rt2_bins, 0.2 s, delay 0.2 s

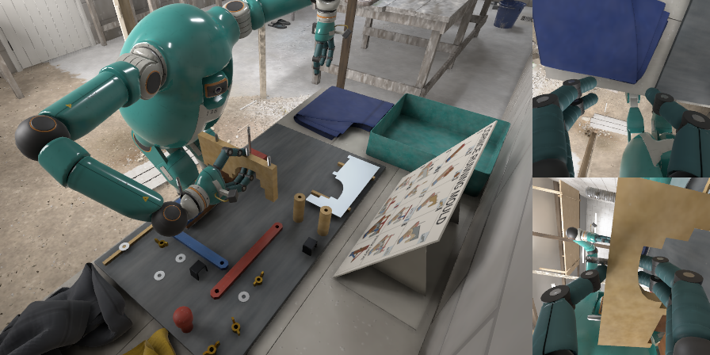R 431 -301 166, 17 99 0, 23 -4 -97, 32, tips 0 -24 145, 12 25 146, -12 25 147. L 428 216 204, 0 -1 -100, 0 -100 1, 60, tips 0 39 145, 12 -38 147, -12 -38 147. Base. Camera 785 -827 686, -36 65 -67, 88 47 -2

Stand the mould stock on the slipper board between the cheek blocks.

0 128 129 117 124 137 131 220 128 128 128 128 128 128 128 128 128 128 128 128 128 128 128 133 128 128 128 128 128 128 128 128 128 128 128 128
